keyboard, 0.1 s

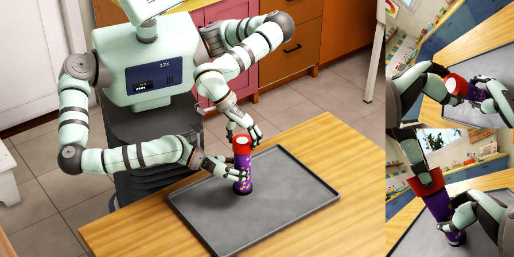R 70 1180 1344, 83 42 37, 40 0 -92, 40, tips 13 12 105, 17 65 105, 3 65 105. L 74 1090 1346, 0 100 3, -91 -2 41, 51, tips 13 -7 104, 18 -71 106, 3 -71 105. Base. Camera 1270, -3 61 79, 100 6 0

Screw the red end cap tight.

R> w1 q2 x15 L> a1 e10 x16 thumb -1 -2 0 index 0 3 0 middle 0 2 0
